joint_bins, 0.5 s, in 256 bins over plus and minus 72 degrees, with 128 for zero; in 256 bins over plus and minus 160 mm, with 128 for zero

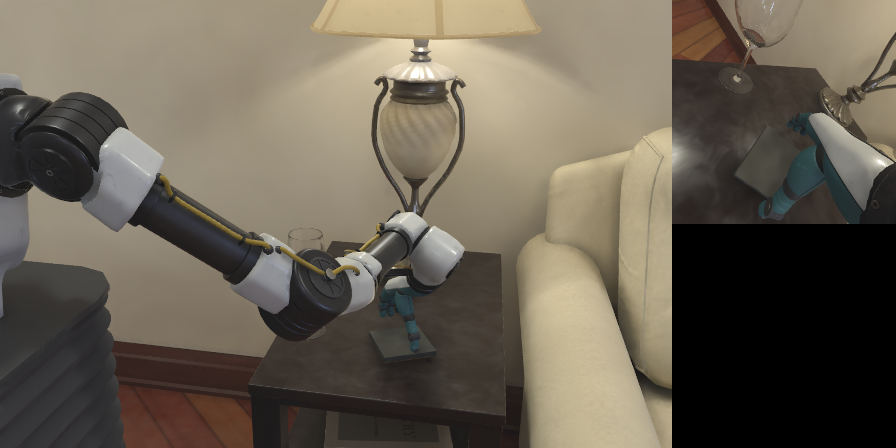R joints 27 47 68 74 -66 -52, 509 -514 36, 2 1 -100, 86 51 2, 96, tips 15 -20 119, 21 114 119, 4 114 121, -13 115 117, -28 112 96. Torso joints 209. Camera -635 -636 671, 92 19 -35, 21 -98 0

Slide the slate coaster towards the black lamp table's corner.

130 126 123 128 129 124 255 128 128 128 128 128 128 128 128 128 128 128 128 128 128 128 128
